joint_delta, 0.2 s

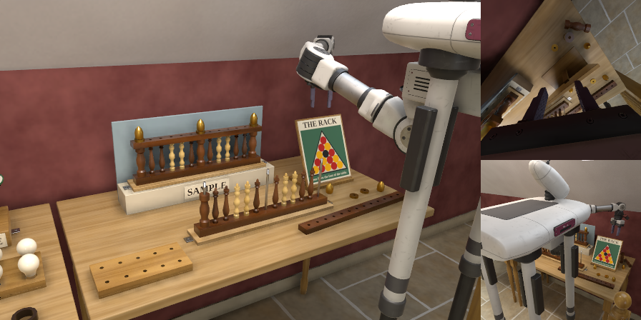R joints -19 110 95 69 66 98 -20, 805 -169 283, -10 4 -99, -50 -87 2, 52. Torso joints 632. Base. Camera -353 861 635, 80 -47 -36, -50 -87 3

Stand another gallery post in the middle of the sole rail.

R587469535411520494467500
